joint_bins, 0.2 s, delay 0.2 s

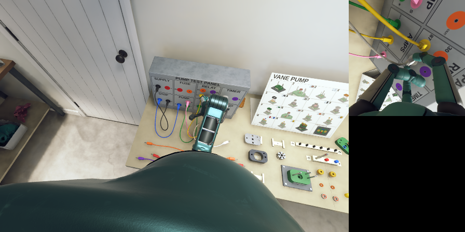R joints 3 14 100 2 -100 -9, 592 -2 1027, 80 9 -59, 59 7 81, 34, tips 0 29 107, 21 12 152, -20 12 153. Torso joints 836. Base. Head 18 61. Camera 92 21 1713, 47 16 -87, 32 -95 0

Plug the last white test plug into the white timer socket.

130 126 139 128 118 128 59 128 128 128 128 128 128 128 128 128 128 128 128 128 128 128
